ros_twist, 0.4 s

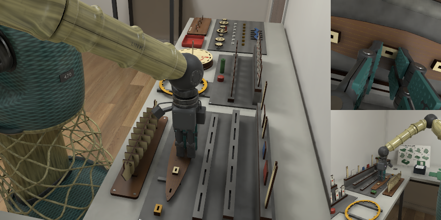R 674 -38 32, 5 2 -100, -30 95 0, 21. Base. Camera 960 -615 591, -43 71 -56, 86 52 -1

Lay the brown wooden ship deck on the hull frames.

twist: {linear: {x: -0.003, y: 0.000, z: 0.038}, angular: {x: 0.00, y: 0.00, z: 0.00}}
gripper: {position: 0.000}
cmd_vel: {linear: {x: 0.000, y: 0.000}, angular: {z: 0.000}}
